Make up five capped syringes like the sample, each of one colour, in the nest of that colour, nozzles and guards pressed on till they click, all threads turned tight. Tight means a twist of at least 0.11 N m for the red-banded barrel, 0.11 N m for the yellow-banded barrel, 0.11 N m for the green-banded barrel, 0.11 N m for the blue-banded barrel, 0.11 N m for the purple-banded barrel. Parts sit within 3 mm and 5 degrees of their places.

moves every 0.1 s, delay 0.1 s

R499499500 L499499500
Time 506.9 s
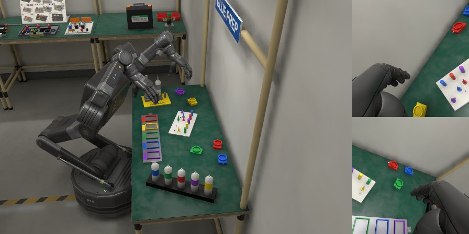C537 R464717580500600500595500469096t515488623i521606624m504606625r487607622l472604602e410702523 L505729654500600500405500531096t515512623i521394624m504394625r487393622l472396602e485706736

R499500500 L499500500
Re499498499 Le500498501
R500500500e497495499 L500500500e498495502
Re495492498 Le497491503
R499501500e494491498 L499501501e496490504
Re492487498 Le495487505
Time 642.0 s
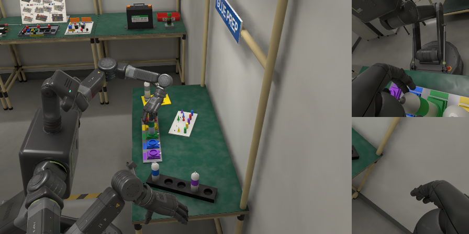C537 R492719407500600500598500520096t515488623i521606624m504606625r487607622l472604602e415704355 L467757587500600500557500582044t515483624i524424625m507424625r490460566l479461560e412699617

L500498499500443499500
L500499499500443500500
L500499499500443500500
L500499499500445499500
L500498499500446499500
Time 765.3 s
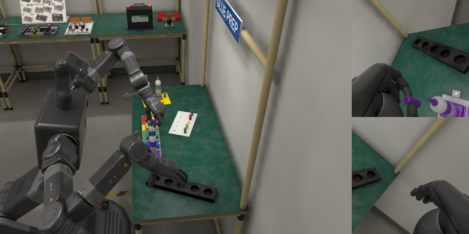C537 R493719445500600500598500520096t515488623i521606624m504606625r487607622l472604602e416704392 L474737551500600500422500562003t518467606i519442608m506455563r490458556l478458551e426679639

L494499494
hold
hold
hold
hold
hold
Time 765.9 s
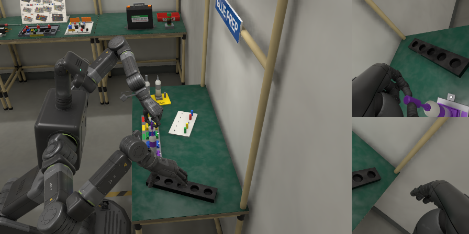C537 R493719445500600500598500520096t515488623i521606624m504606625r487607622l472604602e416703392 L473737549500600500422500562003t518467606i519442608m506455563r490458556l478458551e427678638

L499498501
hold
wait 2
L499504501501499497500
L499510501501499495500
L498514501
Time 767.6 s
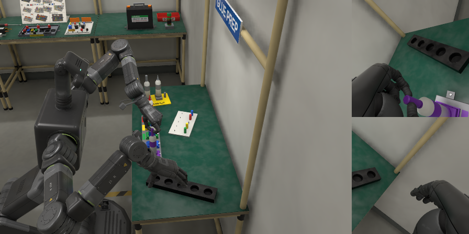C537 R493719445500600500598500520096t515488623i521606624m504606625r487607622l472604602e416703392 L473746549505600501421503562003t518467606i519442608m506455563r490458556l478458551e430682638

Lt500501500i500499500r500501500
Lt500502500i500499500r500501500
Lt500503500i500498500
Lt500503500i500498500
Lt500506500i500493500m500500502r500500501l500501501
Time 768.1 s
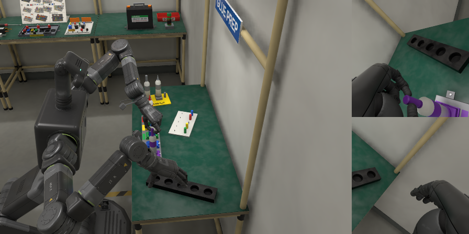C537 R493719445500600500598500520096t515488623i521606624m504606625r487607622l472604602e416704392 L473747549505600501421503562006t518469606i518440608m506455563r490458556l478458551e430682638

Li499493500m500501506r500502503
Lm500502507r500501506l500501504
Lt499500501m500501507l501501503
Lm500500505r500500503l501501506
Lm500499504r500500502l501501504
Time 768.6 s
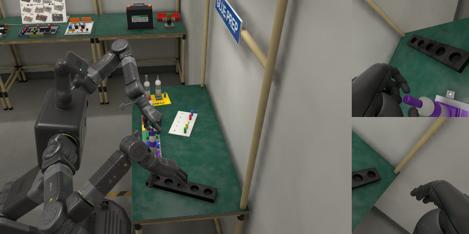C537 R493719445500600500598500520096t515488623i521606624m504606625r487607622l472604602e416703392 L473747549505600501421503562014t518474606i517433608m506457570r490460561l478460554e430682638

L499497501r500500502l501501504
L499489501r500500502l500500502
L501480505r500500502e491489501
L509476517500497500500r500500502
L518478532500494500500
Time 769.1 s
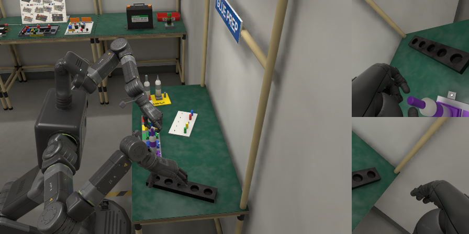C537 R493719445500600500598500520096t515488623i521606624m504606625r487607622l472604602e416704392 L473743549505600501421503562014t517474607i517433608m506456574r490460565l478461559e428680639

L526486546499492501500
L530495555499492501500
L532502558500492501500e481516519
L533504557500492500500e484514515
L533505557500491500500e489512510
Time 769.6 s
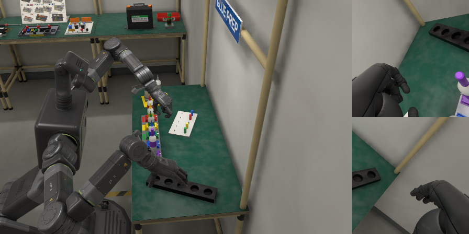C537 R493719445500600500598500520096t515488623i521606624m504606625r487607622l472604602e416704392 L486738571503600501414503552014t517474607i517433608m506456574r490460566l478461559e418685648

L532508557500491501500e491512509
L532510557500491500500
L532513557500491500500
L531516555500491500500
L531518554500492500500
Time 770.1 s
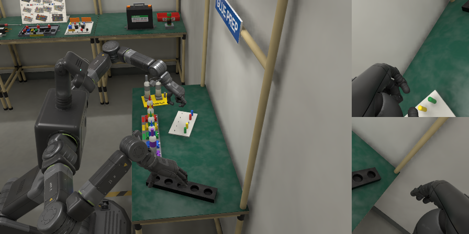C537 R493719445500600500598500520096t515488623i521606624m504606625r487607622l472604602e416704392 L504743602502600500407502537014t517474607i517433608m506456574r490460566l478461559e414693653

L530523553500492500500e509510498
L529527551500491500500
L527531547500491500500
L524536541500492500500
L518537531500493500500
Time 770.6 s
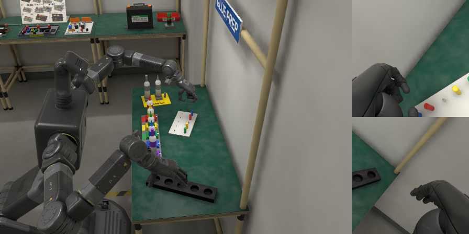C537 R493719445500600500598500520096t515488623i521606624m504606625r487607622l472604602e415703392 L519757628500600500403501523014t517474607i517433608m506456574r490460566l478461559e420700651

L512535521500494500500
L507529512500495500500
L503522506e507506496
L501512502501498499500e503501498
hold
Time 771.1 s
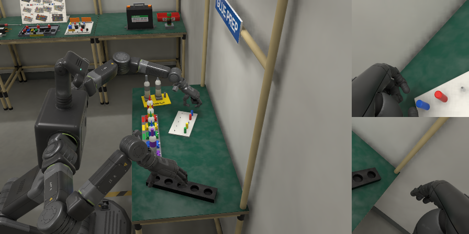C537 R493719445500600500598500520096t515488623i521606624m504606625r487607622l472604602e415703392 L524771636500600499401500515014t517474607i517433608m506456574r490460566l478461559e424705649

hold
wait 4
L499499499
hold
hold
hold
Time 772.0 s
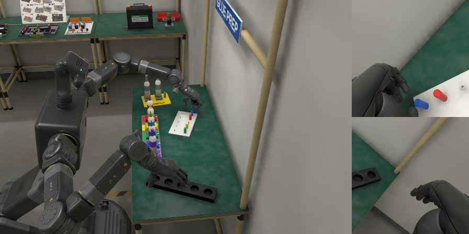C537 R493719445500600500598500520096t515488623i521606624m504606625r487607622l472604602e416704392 L524773636501600500401500514014t517474607i517433608m506456574r490460566l478461559e425705649

L500505499
L501512499499501501500
L500517499
L499515500
L499512500
L499508500
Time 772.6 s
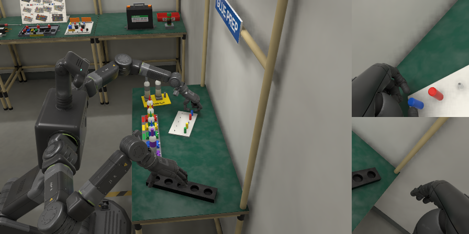C537 R493719445500600500598500520096t515488623i521606624m504606625r487607622l472604602e416704392 L524779636499600499401499515014t517474607i517433608m506456574r490460566l478461559e426708648

hold
hold
L499499500
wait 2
Lt501495500i501505500
hold
Li500505500
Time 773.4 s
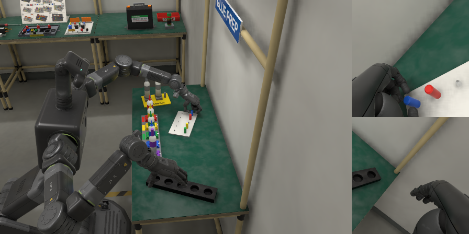C537 R493719445500600500598500520096t515488623i521606624m504606625r487607622l472604602e416704392 L524781636500600499401500515013t517473607i517434608m506456574r490460566l478461559e426709648

Li500505500
Lt500499500i501505500
Lt500498499i501506499
Lt500497499i501506499
Lt500500499i500501499
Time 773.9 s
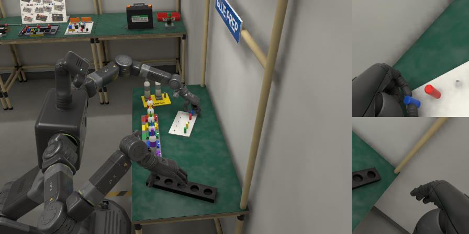C537 R493719445500600500598500520096t515488623i521606624m504606625r487607622l472604602e416704392 L524781636500600499401500515004t518468607i519442608m506456574r490460566l478461559e426709648

Lt500497498i500502498m500500499r500500498l501500499
Lt501495497i501504497m500500497r500500497l501500497
L499494500
L499484500t500495498i501506497m500500497r500500497l501500497
L497470497m500500497r500500497
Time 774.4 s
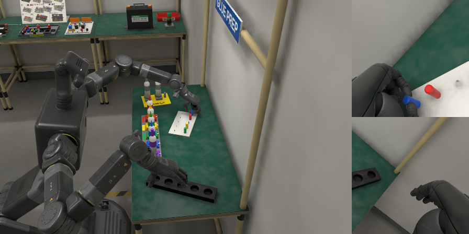C537 R493719445500600500598500520096t515488623i521606624m504606625r487607622l472604602e416704392 L524780636499600499401500515003t518467606i519442608m506456571r490460563l479461557e426709648

L494459493t499497499i500505498m500500497l500500498e490479504
L487452484t500499499i501504499m500500497r500500497l500500498e485474506
L478450475m500500497r500499498l500499499e481474508
L471454466m500500499e478477509
L467459461t500498499i500504498r500498500e478480507
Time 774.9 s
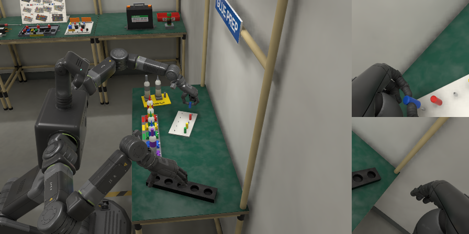C537 R493719445500600500598500520096t515488623i521606624m504606625r487607622l472604602e415704392 L518759628500600500401500515003t518467606i519442608m507456566r490460559l479460554e418697652

L464465456t500497498i500505497m500500499r500499499l500499499e481481505
L463470454500500500500
L461475452t500496498i501506497m500499498r500499498l500499498
L460479451m500499498
L459483451m500499498r499499498
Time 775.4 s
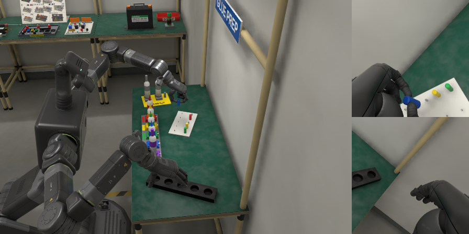C537 R493719445500600500598500520096t515488623i521606624m504606625r487607622l472604602e416704392 L500744606501600500401501515003t518467607i518442608m507455565r490458558l478459552e410690654

L458485450l500500499
L459488450e504483492
L460491451e508480489
L463494455e511481487
L467495461e512484487
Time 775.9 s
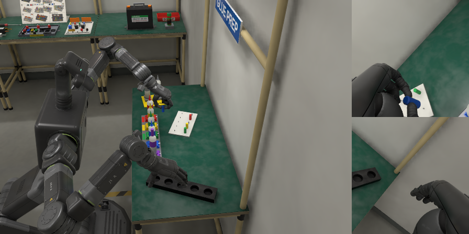C537 R493719445500600500598500520096t515488623i521606624m504606625r487607622l472604602e416704392 L482738584501600500401501514003t518467607i518442608m507455563r489457556l478459551e411684651

L474497470e511485487
L480498477
L487499486
hold
L498499499
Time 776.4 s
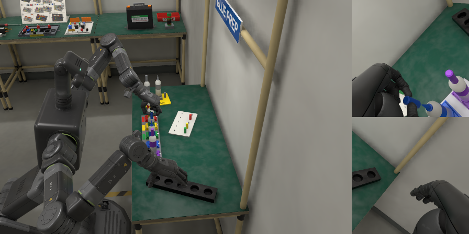C537 R493719445500600500598500520096t515488623i521606624m504606625r487607622l472604602e415703392 L470737569500600500401500515003t518467607i518442608m507455563r489457556l478459551e416677646

hold
hold
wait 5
L500507501501500498500
L500515501501500497500
L499519500501500497500
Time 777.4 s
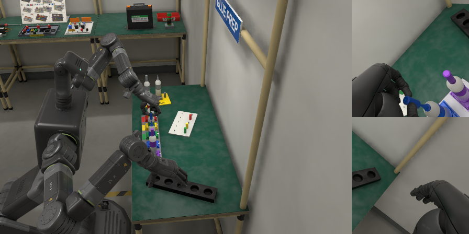C537 R493719445500600500598500520096t515488623i521606624m504606625r487607622l472604602e415703392 L471739569502600501401501515003t518467607i518442608m507455563r489457556l478459551e417678646

L499518500
L499514500
L499510501t500497498m500500499r500499499
L499505501t500499499i501504497m500501500r500499500
Li501504498m500501502r500501502l501500501
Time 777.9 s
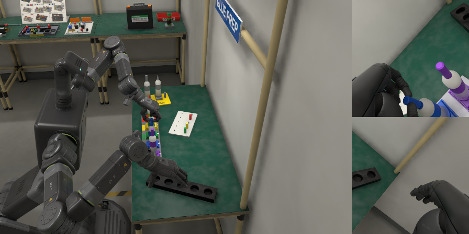C537 R493719445500600500598500520096t515488623i521606624m504606625r487607622l472604602e415703392 L471746569503600501401503515003t518467607i518442608m507455563r489457556l478459551e419681645

Li501504498m500501503l501501502
Lt500498499i501505498
hold
Li501503499m500500499
Lt500500499i499500500m500500499l500499499
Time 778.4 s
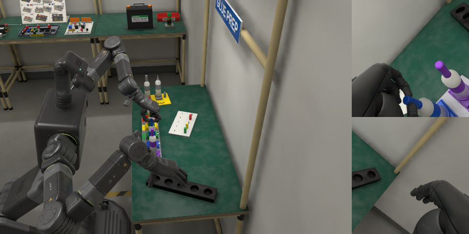C537 R493719445500600500598500520096t515488623i521606624m504606625r487607622l472604602e415703392 L471746569504600501401503515003t518467606i519442608m507456566r490458558l478459553e420681646

Lt500501500i500499500
Lt500502500i500498500
Lt500503501i500498500
Lt500504501i500497500
L499499501t499506500i499492500m500500504r500500502l501502502
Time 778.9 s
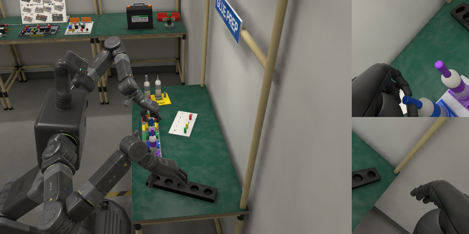C537 R493719445500600500598500520096t515488623i521606624m504606625r487607622l472604602e415703392 L471747569503600501401503515006t518469606i519440608m507456565r490458558l478459552e420681646

Lt499504500m500500506r501502503l500501503
Lm500500506r501503504l500500504
Lm500500505r500502503l500500503
Lm500500504l500500503
Lr500500502
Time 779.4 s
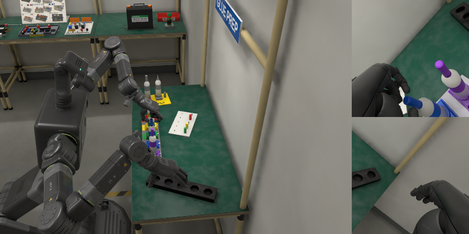C537 R493719445500600500598500520096t515488623i521606624m504606625r487607622l472604602e415703392 L471747569503600501401503515015t517474607i518432608m507456572r490461563l478460557e420681646

L499493501
L500484502r500500502
L507477509r500499502l501501502e487492504
L518476522
L530482536500500501500
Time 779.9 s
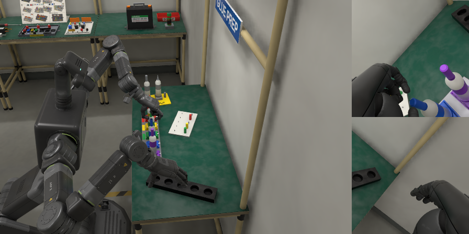C537 R493719445500600500598500520096t515488623i521606624m504606625r487607622l472604602e415703392 L472742570504600501401503515015t517474607i518432608m507456574r490461565l478460559e417680646

L539492546
L544503551
L545509552499500500500e495515508
L544513552
L543516550500500500500
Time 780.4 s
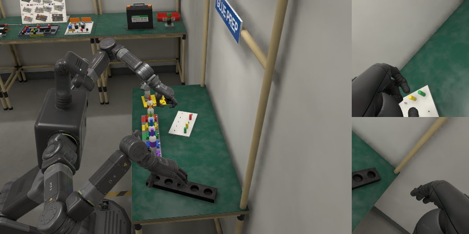C537 R493719445500600500598500520096t515488623i521606624m504606625r487607622l472604602e415703392 L493740594502600500401502515015t517474607i518432608m507456574r490460566l479461560e411687653

L541522548
L541526547
L538532544500500500500
L534538539e520514493
L527542531
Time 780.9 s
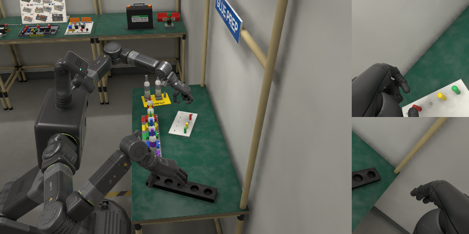C537 R493719445500600500598500520096t515488623i521606624m504606625r487607622l472604602e415703392 L513753617500600500401500515015t517474607i518432608m507456574r490460566l479461560e418695651

L520541522
L512537513
L506529506500500500500
L502519503
hold
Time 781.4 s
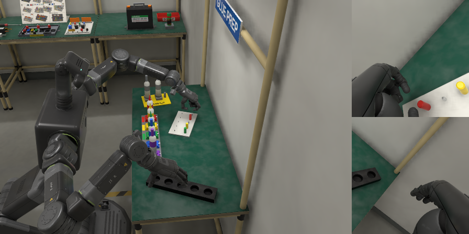C537 R493719445500600500598500520096t515488623i521606624m504606625r487607622l472604602e415704392 L521771626500600500401500515015t517474607i518432608m507456574r490460566l479461560e424703649

hold
L499499499
hold
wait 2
L499506499
L499512499
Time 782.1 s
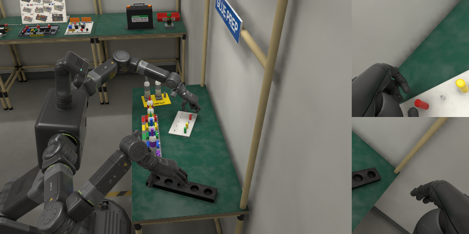C537 R493719445500600500598500520096t515488623i521606624m504606625r487607622l472604602e415704392 L521773626500600500401500514015t517474607i518432608m507456574r490460566l479461560e424703649

L499516499
L500514500
L499512500
L499508500e505500497
L499504500e503499498
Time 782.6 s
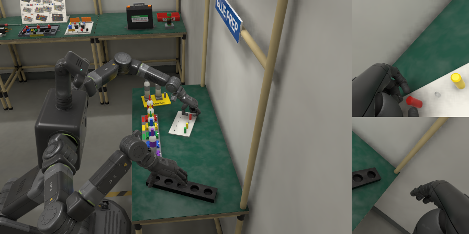C537 R493719445500600500598500520096t515488623i521606624m504606625r487607622l472604602e416704392 L521780626500600500401500514015t517474607i518432608m507456574r490460566l479461560e426706648

hold
hold
hold
Lt500497500i500503500
Lt500494500i500505500
Li500505500
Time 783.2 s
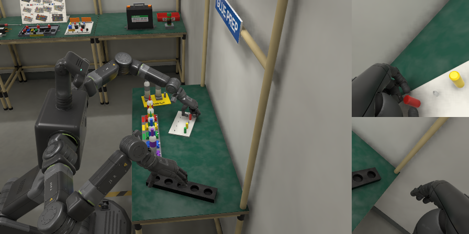C537 R493719445500600500598500520096t515488623i521606624m504606625r487607622l472604602e415704392 L521781626500600500401500515014t517474607i518433608m507456574r490460566l479461560e426706648

Li500506500
Li500506500
Lt500499500i501506500
Lt500498499i501506499
Lt500500499i500502499
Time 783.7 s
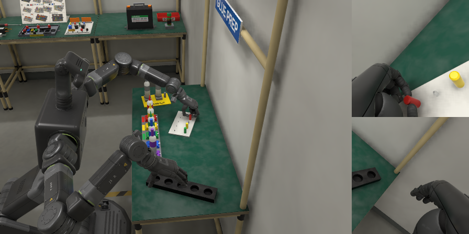C537 R493719445500600500598500520096t515488623i521606624m504606625r487607622l472604602e415704392 L521781626500600500401500514004t517469607i518442609m507456574r490460566l479461560e426706648

Lt501497498i501503498m500500498r500499498l500500498
Lt501495497i501504497m500500497r500500497
L499497500m500500497l501500497
L499489500t500495498i501507497m500500497r500500497
L498478500m500500497r500500497l501499497
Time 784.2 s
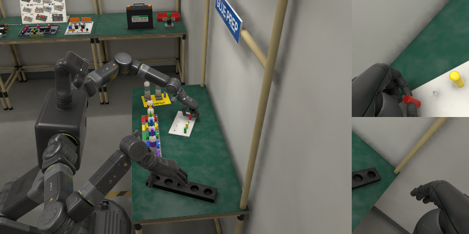C537 R493719445500600500598500520096t515488623i521606624m504606625r487607622l472604602e415704392 L521781626500600500401500514003t518467606i519442608m507456571r490460563l479461557e426705648

L495463500m500500497r500500497
L489453500m500500497r500500497l500500498
L478446500m500500497r500500497l500500498e476477511
L467446501
L456449501m500500497r499499498l500499498
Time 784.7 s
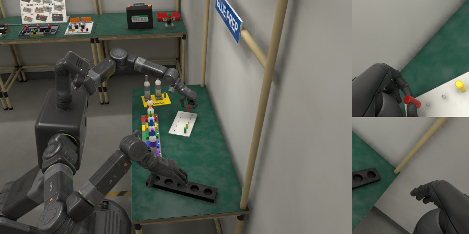C537 R493719445500600500598500520096t515488623i521606624m504606625r487607622l472604602e415704392 L517763626500600500401500515002t517467606i519442609m507456567r491460559l479460554e419699651

L449456502
L444464502
L440470502m500499498r500499499l500499499
L438476502
L438482502
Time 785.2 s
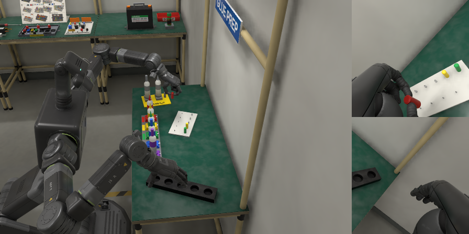C537 R493719445500600500598500520096t515488623i521606624m504606625r487607622l472604602e415703392 L493743626501600500401501514003t517467606i519442609m507456563r490459557l478459552e396698660

L444488501500500501500i501507496r500498499l500500499
L452493501
L463497501
L473499501
L485499500
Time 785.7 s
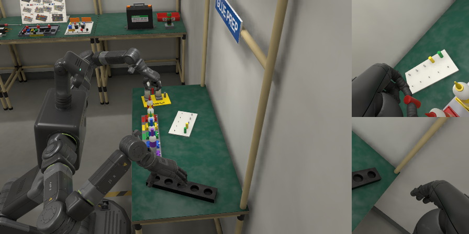C537 R492719445500600500598500520096t515488623i521606624m504606625r487607622l472604602e416703392 L467737627501600500401501514003t517467606i518442609m507455562r490457556l478458551e375710663

hold
hold
hold
hold
hold
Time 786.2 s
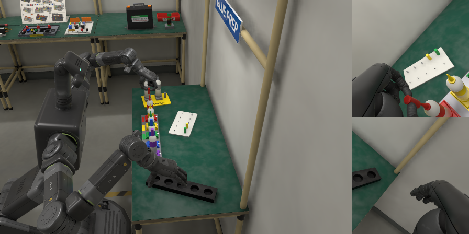C537 R492719445500600500598500520096t515488623i521606624m504606625r487607622l472604602e416703392 L463737627500600500401500514003t517467606i518442609m507455562r490457556l478458551e372712663

L500500500
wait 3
L500506499499500497500
L500514498498500495500
L500519499e488514497
L500518500500500498500
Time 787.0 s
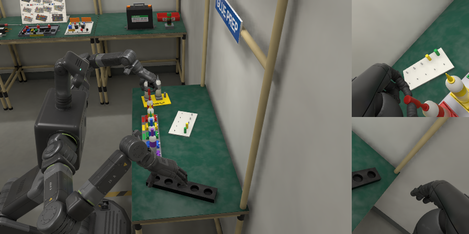C537 R492719445500600500598500520096t515488623i521606624m504606625r487607622l472604602e416703392 L464740627503600499401504514003t517467606i518442609m507455562r490457556l478458551e370714663

L501514500
L500511500
L500506500
hold
hold
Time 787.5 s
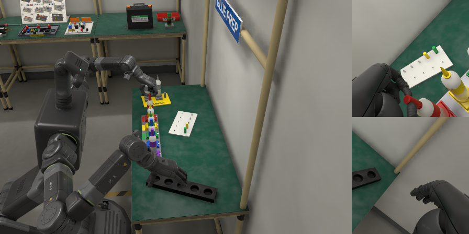C537 R492719445500600500598500520096t515488623i521606624m504606625r487607622l472604602e416703392 L464746627505600499401505514003t517467606i518442608m507455562r490457556l478458551e368717662

hold
Lt501498499i501504498
Lt500499500i500501500
Lt500501500i500499500
Lt500502500i500498500
Lt500503500i500498499
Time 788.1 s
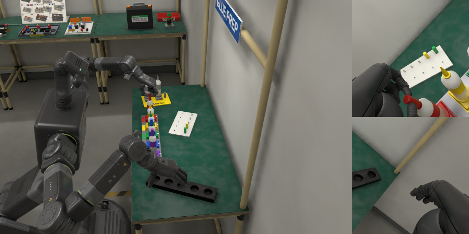C537 R492719445500600500598500520096t515488623i521606624m504606625r487607622l472604602e416704392 L464747627505600499401505514005t518468606i518441609m507455562r490457556l478458551e368717662

Lt500504501i500497500
Lt500508502i499491500m500501504r500502504l500501503
Lt500505500i499493500m500502507r500501504
Lt499501499m500501509r500502507l501502506
Ll501501503
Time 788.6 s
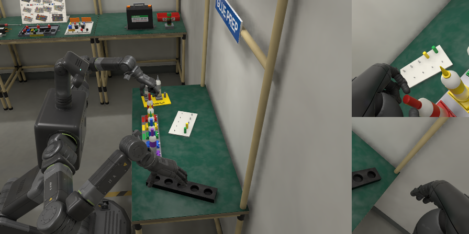C537 R492719445500600500598500520096t515488623i521606624m504606625r487607622l472604602e416704392 L464747627505600499401505514015t517475607i517433608m507457569r490459560l478460554e368717662

Lm500500505r500500503l500500503
Lr500500502l500500502
L500494500r500500502
L500485500
L508477496r500500502l501500501
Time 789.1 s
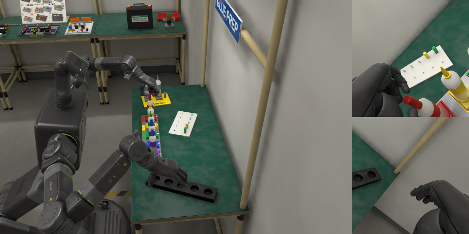C537 R492719445500600500598500520096t515488623i521606624m504606625r487607622l472604602e416704392 L464745627505600499401505514014t517473606i517432608m507457574r490459565l478460558e368716662

L522475490
L539482483500500501500l500500501
L552495478
L558508476500500502500e559460491
L559516476e560464485
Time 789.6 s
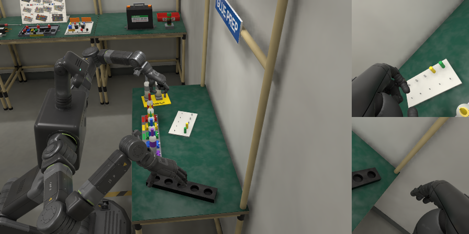C537 R492719445500600500598500520096t515488623i521606624m504606625r487607622l472604602e416703392 L484739619503600499401503514014t517473606i517432608m507457574r490459566l478460559e390700661

L556522477501500501500e559474481
L553529478e557487479
L548537480e554498478
L542544483500500500500e547504479
L531546487e538509481
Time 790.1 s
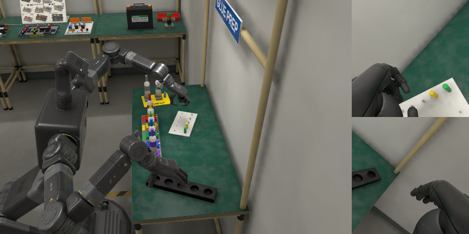C537 R493719445500600500598500520096t515488623i521606624m504606625r487607622l472604602e416703392 L509755608501600500401501515014t517473606i517432608m507457574r490459566l478460559e417693651

L521545492
L512537496500499500500
L505530499
L501519500
hold
